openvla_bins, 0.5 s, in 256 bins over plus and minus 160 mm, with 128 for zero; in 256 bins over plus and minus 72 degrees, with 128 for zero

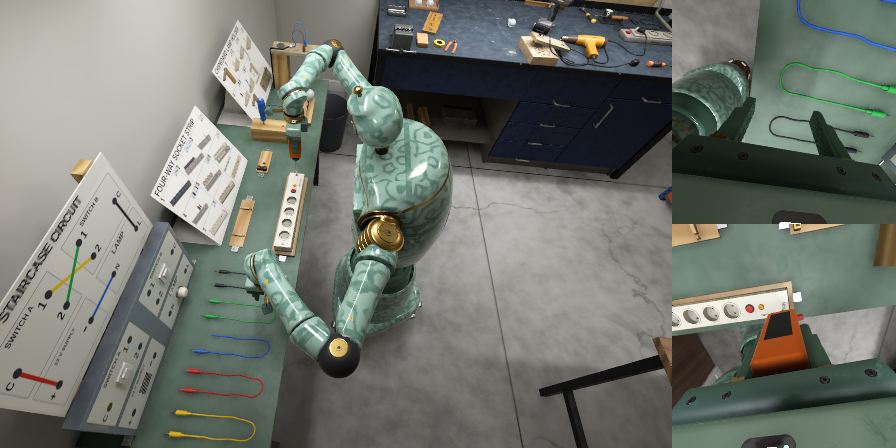R -146 -283 1237, -6 56 83, 0 -83 56, 42. L -197 223 1036, -6 56 83, -100 -9 -1, 72. Base. Camera 1085, 6 -56 -83

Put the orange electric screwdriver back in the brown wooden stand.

128 126 125 128 126 125 75 128 128 128 128 128 128 166 128 128 128
